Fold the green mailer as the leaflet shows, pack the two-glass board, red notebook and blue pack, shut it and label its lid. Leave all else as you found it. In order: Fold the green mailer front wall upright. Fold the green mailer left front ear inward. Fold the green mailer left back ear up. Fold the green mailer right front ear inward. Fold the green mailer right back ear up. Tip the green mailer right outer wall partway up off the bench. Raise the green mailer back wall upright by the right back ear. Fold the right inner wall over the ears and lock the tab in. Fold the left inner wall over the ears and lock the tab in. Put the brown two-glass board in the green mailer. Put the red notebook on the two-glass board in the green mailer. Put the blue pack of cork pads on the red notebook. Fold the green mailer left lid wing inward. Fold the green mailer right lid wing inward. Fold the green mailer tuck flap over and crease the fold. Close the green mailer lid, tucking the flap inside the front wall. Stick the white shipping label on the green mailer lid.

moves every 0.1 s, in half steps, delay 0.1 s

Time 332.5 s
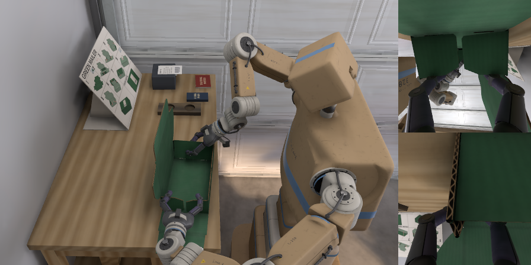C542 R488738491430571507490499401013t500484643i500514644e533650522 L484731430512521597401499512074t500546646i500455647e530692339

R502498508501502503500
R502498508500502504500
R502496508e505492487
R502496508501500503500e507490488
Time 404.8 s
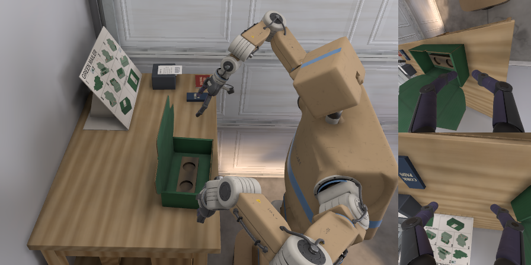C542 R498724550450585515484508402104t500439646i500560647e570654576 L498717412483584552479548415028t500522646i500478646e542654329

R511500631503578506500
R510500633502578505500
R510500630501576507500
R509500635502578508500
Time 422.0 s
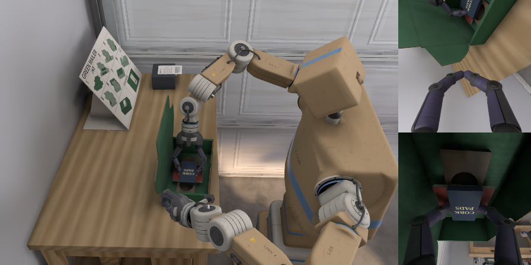C542 R488738465496591458600500491049t500466646i500532646e533662531 L468707408451556567533583455000t500506646i500493646e541666324

L458508561
L494508558
L523506542
L552502526i500503499
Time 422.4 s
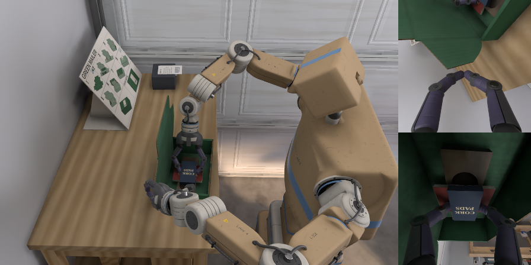C542 R488738465496591458600500491049t500467646i500533646e533662531 L461709419451556567533583455000t500506646i500493646e534664331

L569502515
L573502521t500491495i500514493
L569502537t500482490i500525485
L552498555t500477487i500531479e485480524
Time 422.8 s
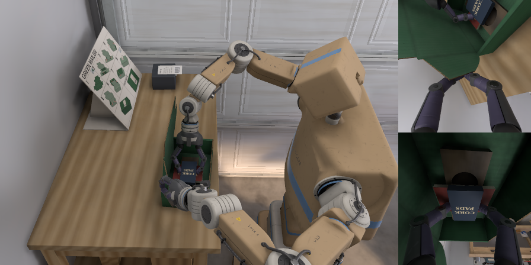C542 R488738465496591458600500491049t500467646i500533646e533662531 L473710422451556567533583455000t500506645i500494646e537664329

L534492568t500478487i500531480
L509490575
L491488577
L469490570500500500500
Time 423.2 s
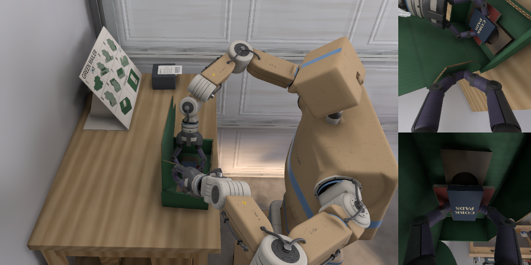C542 R488738465496591458600500491049t500467646i500533646e533662531 L478709436451556567533583455000t500504645i500494645e530659339

L458494561t500478487i500532480
L453500545e471500555
L457500529
L472500514t500481489i500528483
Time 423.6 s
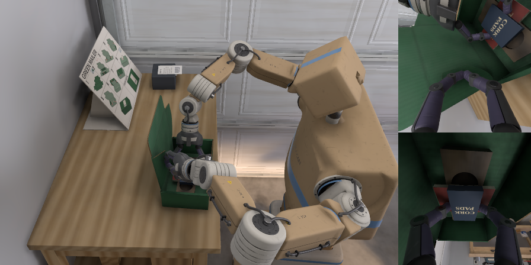C542 R488738465496591458600500491049t500467646i500533646e533662531 L470709447451556567533583455000t500504645i500494646e524659350

Lt500487494i500519490
Lt500494497i500509496
L507496499t500499499i500501499
L533494493t500499499
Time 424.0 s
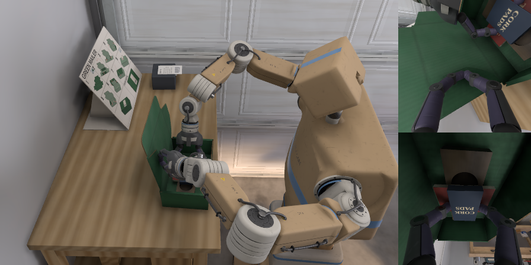C542 R488738465496591458600500491049t500467646i500533646e533662531 L467709448451556567533583455000t500506645i500494646e524659350

L562494486t500499499i500501499
L573496469
L568502455e531496451
L555502441
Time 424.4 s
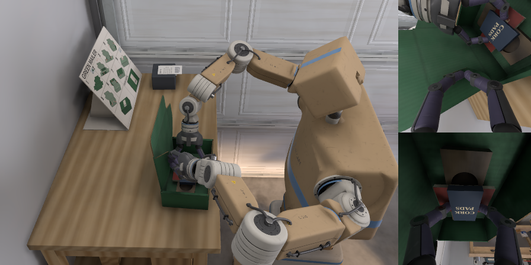C542 R488738465496591458600500491049t500467646i500533646e533662531 L479709443450556567533583455000t500507645i500493646e529658342

L540500438
L524498456
hold
hold
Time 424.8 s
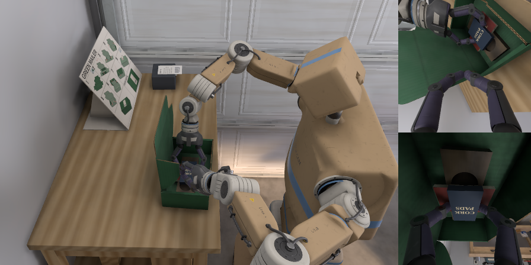C542 R488738465496591458600500491049t500467646i500533646e533662531 L485709433450556567533583455000t500507645i500493646e535660333

L503498504
Lt500498499
hold
Li500503499
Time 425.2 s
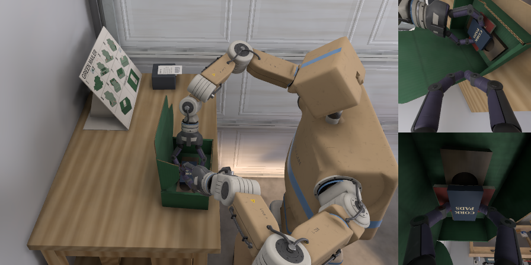C542 R488738465496591458600500491049t500467646i500533646e533662531 L485709433451556567533583455000t500506645i500493646e535660333

Rt500506499i500489499
R504504502t500502500i500496500 Lt500502500i500499500
R504502502t500499500i500501500 Lt500508501i500494501
Rt500497500i500503500 Lt500511501i500490501
R504496502t500495500i500505500
R504468505t500490500i500510500 Li500495500
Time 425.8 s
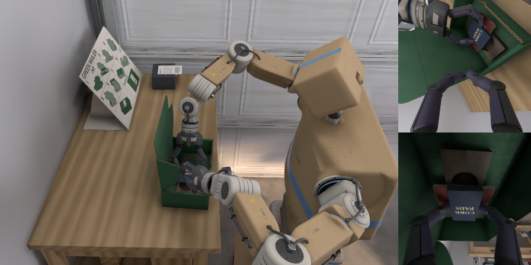C542 R488738465496591458600500491053t500465645i500534646e533662531 L485709433451556567533583455012t500515646i500486647e535660333

R506438506t500490500i500510501 Lt500501500
R516420513t500495501i500505501 Lt500499500i500501500
R527422526496504498500 L505498503497502501500i500501500
R528442549486526488500t500501500i500499500 L514506521479518509500
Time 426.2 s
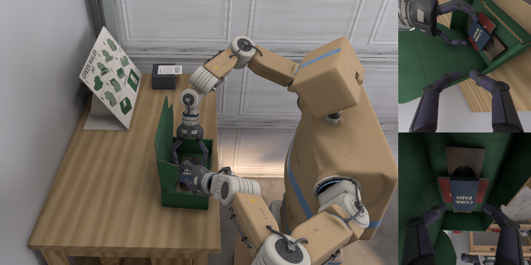C542 R489726466496591458600500491071t500455646i500544647e537655535 L485709433451556567533583455017t500517646i500484647e535659334

R522464569476548478500t500501500 L523516542461534518500
R518476580469562472500e539532614 L526524557452542522500t500499500i500501500
R520476581468564471500 L525528563449542523500
R520474577468562471500 L519536569452538522500e469458617
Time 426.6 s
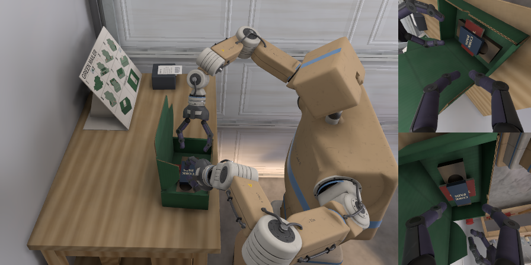C542 R493719480492583445589482459070t500457646i500543646e545659557 L489714441458568561510570429015t500516646i500484647e529651349

R519474578466564470500 L513544577457536520500e471470630
R516476577466564470500 L503550579464530517500e475490627
R512476575468564471500 L500552575470526513500e480504621
R504480568468562471500 L502548560478520511500
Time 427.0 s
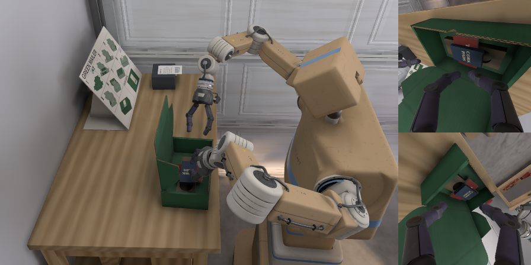C542 R496714496479571433557453433069t500457646i500543646e559669576 L491724457462579549483546413014t500516646i500485647e524648374

R495480565468564471500 L501544544485514508500
R485484562469564470500 L500536521493506505500
R477484560468564471500 L500528504
R471486557468564471500 L502516496
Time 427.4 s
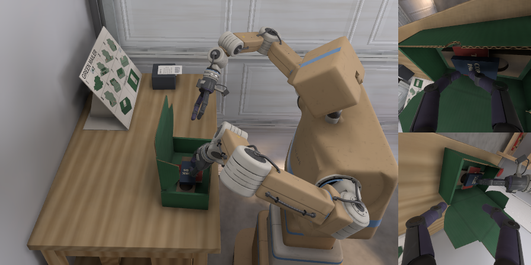C542 R494710510462562431512430430069t500457646i500543646e571675584 L491733465462582544474536410014t500516646i500485647e522651384

R469486558468566471500
R466486559468564471500
R469486554470560475500 Lt500503501
R480490533482540483500 Lt500504502
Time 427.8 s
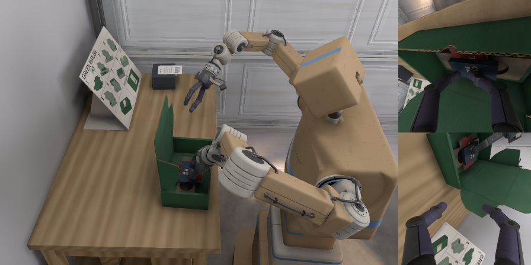C542 R486707522444557439469418452069t500457646i500543646e576678586 L491734465462581544474536410012t500513645i500485647e522651384

R493494512492516494500
Lt500505502
Lt500505502
Rt500510500i500490500
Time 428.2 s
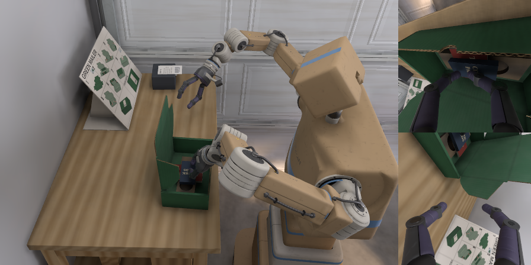C542 R484707526440556443459417462069t500457646i500543646e577678587 L491733465462581544473536410012t500513645i500485647e522651385

Rt500515501i500479501 Lt500506503
Rt500513502i500482502
Rt500512501i500482501
Rt500513500i500480499 Lt500507502
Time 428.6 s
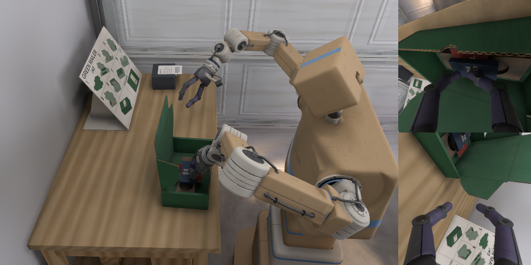C542 R484707526440556443459417462039t500470648i500526648e577678587 L491733465462581544473536411012t500514646i500485647e522651385

Rt500515499
Rt500515498
Ri500496499 Lt500507503
hold
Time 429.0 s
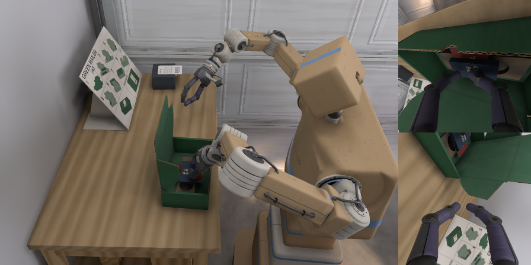C542 R484707526440556443459417462004t500488647i500509647e577678587 L491733465462581544473536411013t500514645i500485647e522651385

Lt500508503
hold
hold
R458496489t500502499i500497499e461486484
R420498480t500509496i500487494 Lt500509503
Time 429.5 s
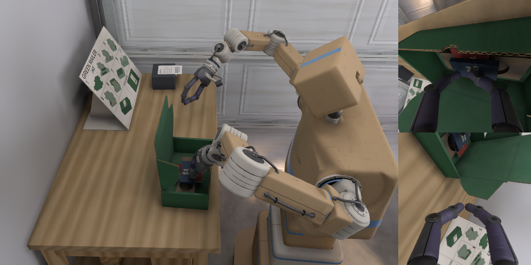C542 R482707525440556443459417462000t500491646i500508646e574677586 L491733465462581544473536411013t500515646i500485647e522651385

R416504462t500516492i500476487
R446510448502502501500t500517491i500475485
R485508447t500510495i500484492
R517506455t500503498i500495497
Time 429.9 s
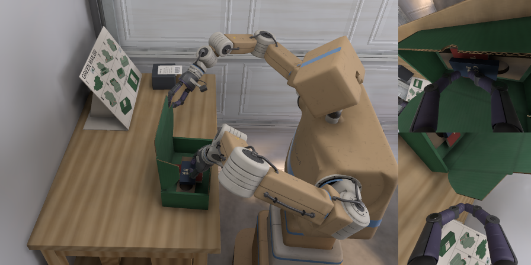C542 R469709516440556443459417461000t500494645i500505645e562676579 L491733465462581544473536411013t500515646i500485647e522651385

R547504464t500499500i500500499
R565504471 Lt500509503
R568502466t500507497i500489495
R560502453t500516492i500477487 Lt500510503
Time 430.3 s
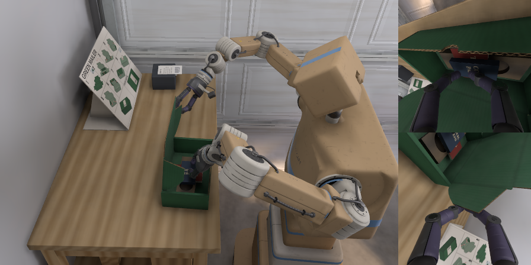C542 R480710510439556444459417461000t500492645i500506645e567677582 L491733465462581544473536411014t500515646i500485647e522651385

R539498437t500521488i500471481
R518492428i500472482e467484480
R494490422t500518490i500475485
R474488425t500520488i500473482
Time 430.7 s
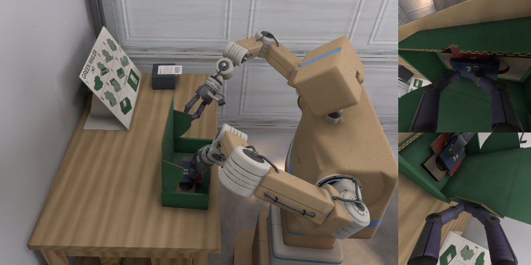C542 R485710497439556444459417461000t500493645i500503644e561675579 L491733465462581544473536411014t500515646i500485647e522651384

R457490436i500472482
R448494449 Lt500510502
R445500463t500520489
R451500476 Lt500509502
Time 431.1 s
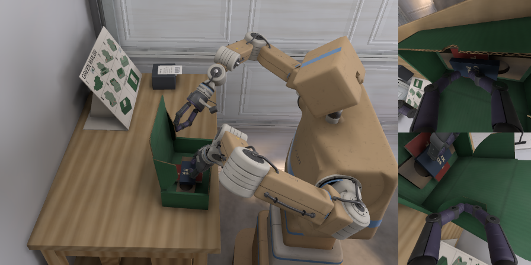C542 R475709487440556444459417461000t500493644i500504644e550674569 L491733465462581544473536411014t500516645i500485647e522651385

R472500489t500500502i500501503 Lt500509503
Ri500502503
Rt500499501i500504502
R505496498t500503498i500498499
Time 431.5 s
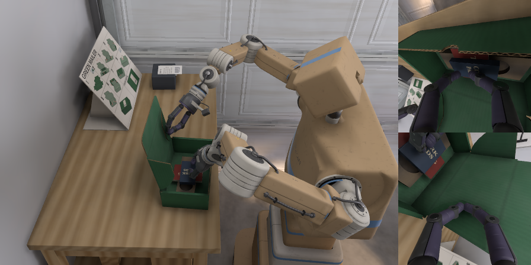C542 R471709486440556444459417461000t500491647i500505646e548674567 L491733465462581544473536411014t500516645i500485647e522651385

R532494499i500497498 Lt500508503
R564494503e529494527
R577498517e543496539
R576502532
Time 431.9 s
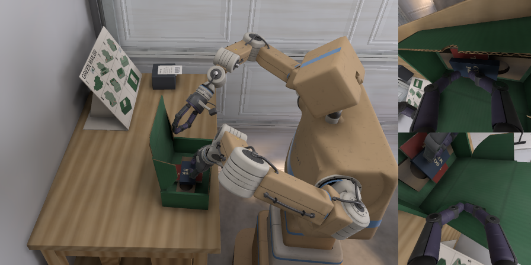C542 R481709487439556444460417462000t500492646i500505646e553673572 L491733465462581544473536411014t500515645i500485647e522651385

R565500548
R551500553 Lt500508503
R532498538
hold
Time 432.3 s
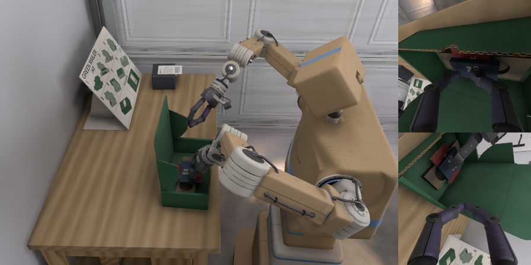C542 R491709497439556444460417462000t500492646i500505646e565675581 L491733465462581544473536411014t500515646i500485647e522651385

R503498499
hold
Lt500508503
hold
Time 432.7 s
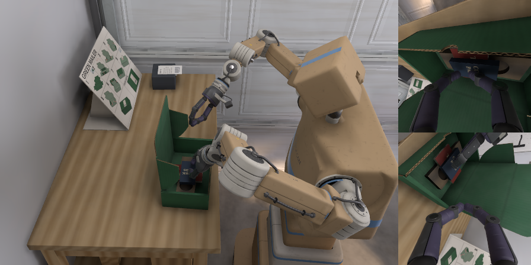C542 R492709497439556444459417461000t500492646i500505646e565675581 L491733465462581544473536411013t500515646i500485647e522651385

Ri500497499
R502492496503498504500
R505472496519490519500
R509448496538482539500
R513436493546480550500
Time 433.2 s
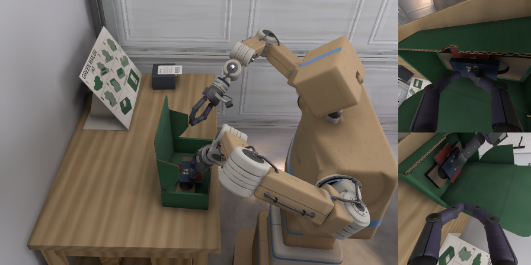C542 R492706497437555446469418453000t500492646i500505646e565672580 L491733465462581544473536411013t500515646i500485647e522651385

R511436492548480551500
R507434490548478551500e499462488
R502434488549478549500e498462487
R491432479548478551500e488466480 Lt500508503
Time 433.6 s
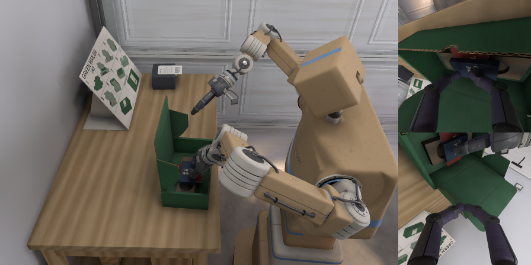C542 R493693496426547452506434425000t500492646i500505646e565664578 L491733465462581544473536411013t500515646i500485647e522651385

R477430467548478551500
R458430455547480548500
R442428444545480547500
R433434439540482544500
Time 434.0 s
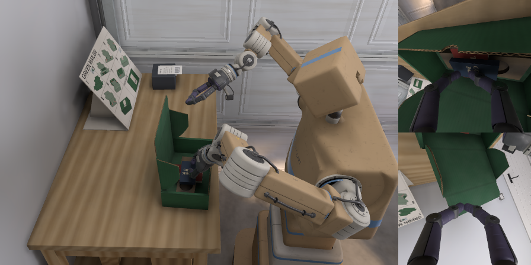C542 R487679489418536455536470412000t500492646i500505646e558658570 L491733465462581544473536411013t500515646i500485647e522651385

R426442440537484540500
R423472454524490527500
R426504469509494512500e462518468
R447526485502498505500e473526483
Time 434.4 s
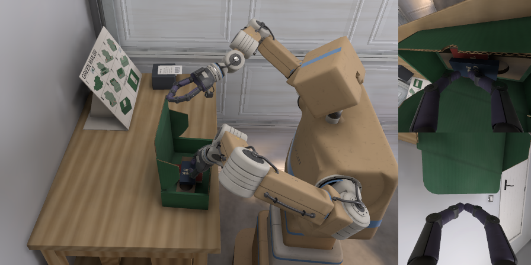C542 R471670478416527453548500413000t500492646i500505646e548658561 L491733465462581544473536411013t500515646i500485647e522651385

R479530493
R516524495
R541516495 Lt500508502
R554518493498500504500
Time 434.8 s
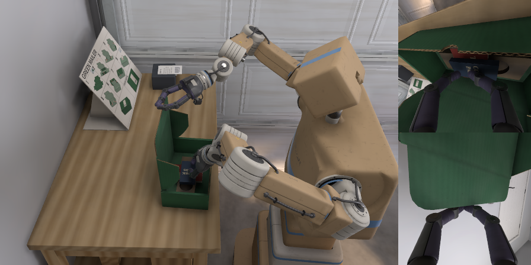C542 R468675476416525453549501413000t500492646i500505646e547661562 L491733465462581544473536411013t500515646i500485647e522651385

R554528493496500507500
R549540493494500511500
R545550492493500512500i500498499
R540562492494498515500t500502498
